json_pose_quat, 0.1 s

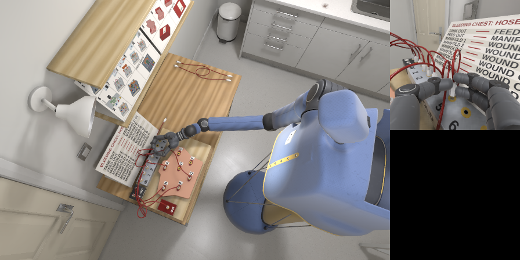R 822 83 919, 69 70 -19, 71 -70 4, 1, tips 0 -15 161, 15 6 159, -15 11 161. Base. Camera 389 439 2438, 14 -35 -93, -93 -37 0
{"arm": {"position": [0.822, 0.083, 0.919], "rotation": [0.231, -0.705, -0.311, -0.594], "gripper": 0.001, "thumb": [0.000, -0.015, 0.161], "index": [0.015, 0.006, 0.159], "middle": [-0.015, 0.011, 0.161]}, "base": [0.000, 0.000, 0.000]}

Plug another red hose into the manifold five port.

{"arm": {"position": [0.823, 0.084, 0.919], "rotation": [0.231, -0.704, -0.311, -0.595], "gripper": 0.000, "thumb": [0.000, -0.005, 0.154], "index": [0.015, 0.002, 0.157], "middle": [-0.015, 0.002, 0.157]}}
